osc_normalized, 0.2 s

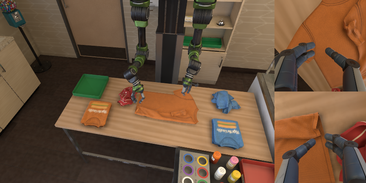R 496 -176 63, 34 0 -94, -14 -99 -5, 22, tips 0 -20 146, 12 19 147, -12 19 147. L 380 186 104, 8 0 -100, 89 -45 7, 24, tips 0 21 144, 12 -21 146, -12 -21 146. Base. Camera 1407 96 1190, -66 -19 -73, -22 97 -6

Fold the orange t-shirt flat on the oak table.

[-0.096, 0.003, 0.031, 0.027, 0.065, -0.107, 0.65, 0.000, 0.000, 0.000, 0.000, 0.000, 0.000, 0.000, 0.000, 0.000, -0.096, -0.002, -0.005, -0.010, 0.033, -0.027, 0.71, 0.000, -0.009, 0.001, 0.000, 0.005, 0.005, 0.000, 0.005, 0.005, 0.000, 0.000, 0.000]
